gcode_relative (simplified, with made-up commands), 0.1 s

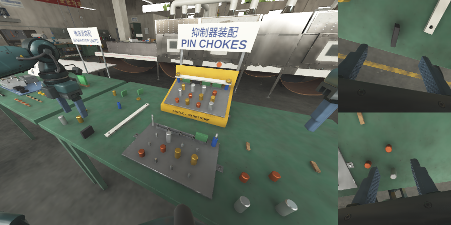R 340 -330 1054, 0 0 -100, -29 -96 0, 50. L 441 407 981, -1 1 -100, -26 -97 -1, 83. Base. Head 6 34. Camera 117 9 1226, 82 8 -57, 10 -99 0

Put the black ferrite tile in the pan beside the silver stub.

T2 G91 G1 X0.0 Y-0.2 Z-13.5 A0.0 B0.0 C0.0 S42.5
